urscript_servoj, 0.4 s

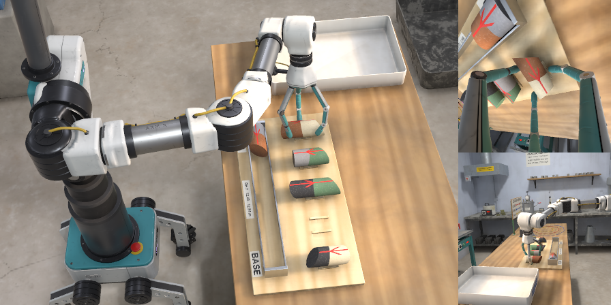R joints 96 -2 -97 72 85 -103 41, 633 58 843, 2 -35 -94, 84 51 -18, 73, tips 0 -43 200, 36 20 200, -38 21 200. Torso joints 268. Camera 470 -1030 2228, -3 59 -80, 100 -3 -6
servoj([1.6761, -0.0395, -1.6887, 1.2649, 1.4878, -1.7987, 0.7232])
rq_move(149)
set_thumb([0.000, -0.043, 0.200])
set_index([0.036, 0.020, 0.200])
set_middle([-0.038, 0.021, 0.200])
set_torso([0.268])

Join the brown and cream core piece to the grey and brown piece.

servoj([1.6757, -0.0410, -1.6889, 1.2635, 1.4879, -1.7973, 0.7234])
rq_move(178)
set_thumb([0.000, -0.042, 0.199])
set_index([0.028, 0.017, 0.200])
set_middle([-0.033, 0.019, 0.200])
